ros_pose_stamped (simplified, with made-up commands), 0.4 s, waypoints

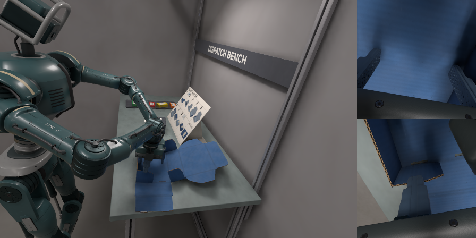R 472 -117 81, -10 -1 -100, 100 0 -10, 0. L 506 25 17, -1 0 -100, -100 1 1, 100. Base. Camera 442 -797 648, 19 89 -41, 98 -14 14
right_pose: {position: {x: 0.4721, y: -0.1175, z: 0.0807}, orientation: {x: -0.705, y: -0.708, z: 0.038, w: 0.030}}
right_gripper: {position: 0.0000}
left_pose: {position: {x: 0.5056, y: 0.0245, z: 0.0169}, orientation: {x: 0.704, y: -0.710, z: -0.003, w: 0.002}}
left_gripper: {position: 0.0996}
base: {forward: 0.0000, left: 0.0000, turn_left: 0.000}

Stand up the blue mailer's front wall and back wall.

right_pose: {position: {x: 0.4665, y: -0.1188, z: 0.0626}, orientation: {x: -0.703, y: -0.709, z: 0.046, w: 0.032}}
left_pose: {position: {x: 0.5175, y: 0.0525, z: 0.0920}, orientation: {x: 0.704, y: -0.710, z: -0.002, w: 0.002}}
base: {forward: 0.0000, left: 0.0001, turn_left: 0.000}
